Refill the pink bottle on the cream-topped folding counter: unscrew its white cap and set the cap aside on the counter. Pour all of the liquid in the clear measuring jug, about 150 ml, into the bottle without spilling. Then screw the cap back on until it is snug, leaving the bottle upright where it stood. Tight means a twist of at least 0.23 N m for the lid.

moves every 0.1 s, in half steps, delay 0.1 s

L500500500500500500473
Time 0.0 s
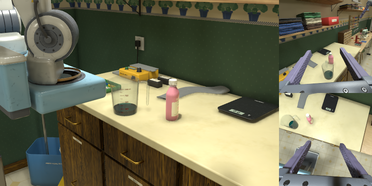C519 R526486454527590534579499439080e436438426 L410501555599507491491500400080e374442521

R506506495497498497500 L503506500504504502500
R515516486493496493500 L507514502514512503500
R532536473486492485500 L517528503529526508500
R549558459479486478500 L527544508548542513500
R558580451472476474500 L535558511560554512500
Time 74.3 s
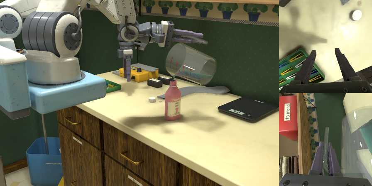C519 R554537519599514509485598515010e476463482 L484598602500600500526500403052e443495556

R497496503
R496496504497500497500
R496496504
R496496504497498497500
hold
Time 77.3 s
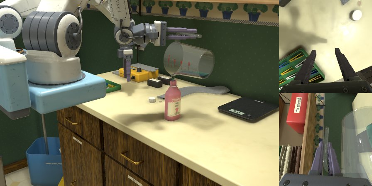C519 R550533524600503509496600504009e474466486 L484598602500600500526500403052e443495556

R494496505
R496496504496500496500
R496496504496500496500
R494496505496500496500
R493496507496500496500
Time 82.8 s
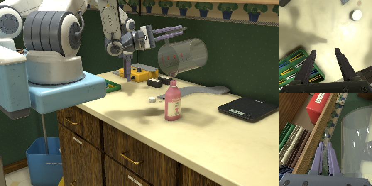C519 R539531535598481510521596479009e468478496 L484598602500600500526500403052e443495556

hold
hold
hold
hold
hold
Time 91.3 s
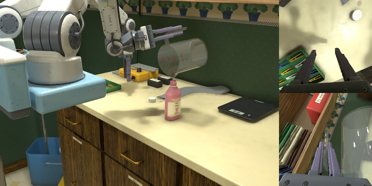C519 R539531535598481510521596479009e468478496 L484598602500600500526500403052e443495556

hold
hold
hold
hold
hold
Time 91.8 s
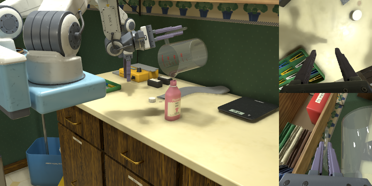C519 R539531535598481510521596479009e468478496 L484598602500600500526500403052e443495556

hold
hold
hold
hold
hold
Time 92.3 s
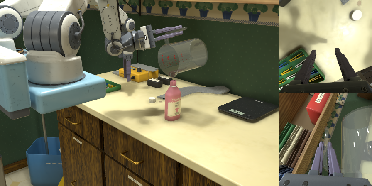C519 R539531535598481510521596479009e468478496 L484598602500600500526500403052e443495556

hold
hold
hold
hold
hold
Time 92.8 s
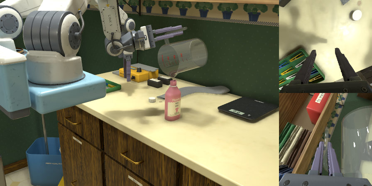C519 R539531535598481510521596479009e468478496 L484598602500600500526500403052e443495556

hold
hold
hold
hold
hold
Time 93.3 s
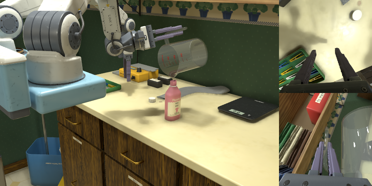C519 R539531535598481510521596479009e468478496 L484598602500600500526500403052e443495556

hold
hold
hold
hold
hold
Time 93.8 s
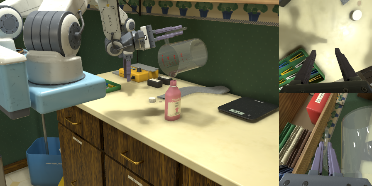C519 R539531535598481510521596479009e468478496 L484598602500600500526500403052e443495556

hold
hold
hold
hold
hold
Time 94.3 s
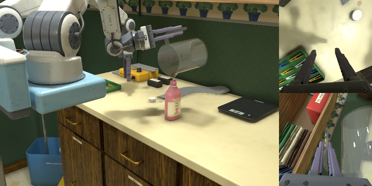C519 R539531535598481510521596479009e468478496 L484598602500600500526500403052e443495556

hold
hold
hold
hold
hold
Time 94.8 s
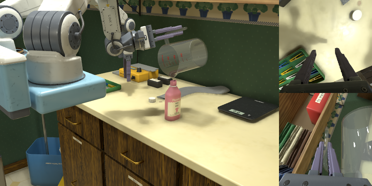C519 R539531535598481510521596479009e468478496 L484598602500600500526500403052e443495556

hold
hold
R509494492504500504500
R519490479511500512500
R538492462523500525500
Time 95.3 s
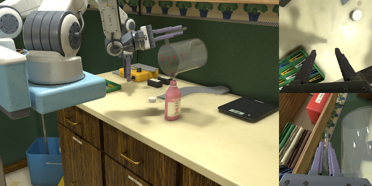C519 R539531535598481510520596480009e468477496 L484598602500600500526500403052e443495556

R551500446534500534500
R563512435541500541500
R566524433545500545500
R564538434547500547500
R560548438547500547500
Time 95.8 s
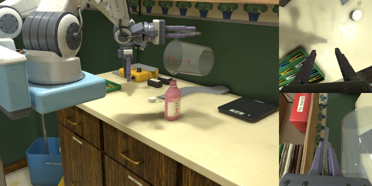C519 R550532523600504509495600505009e474465485 L484598602500600500526500403052e443495556

R557558438547500547500
R553560439547500547500
R546554441545498545500
R531546443542496545500
R499528455537488542500
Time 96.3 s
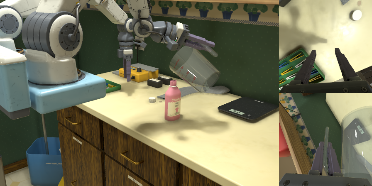C519 R563544509592535517461583540009e483457471 L484598602500600500526500403052e443495556

R458512470533482538500
R417500493529474536500
R388494512527468535500
R375500530523462536500
R373508546522460537500
